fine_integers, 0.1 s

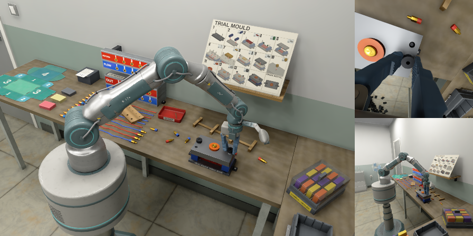R 572 -379 120, 3 -8 -100, 25 -96 8, 27. Camera -377 -811 1059, 62 51 -60, 65 -76 2
57185,-37904,12002,30339,3951,273,2665

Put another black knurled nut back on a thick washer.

56750,-38053,12040,30518,-537,41,1705
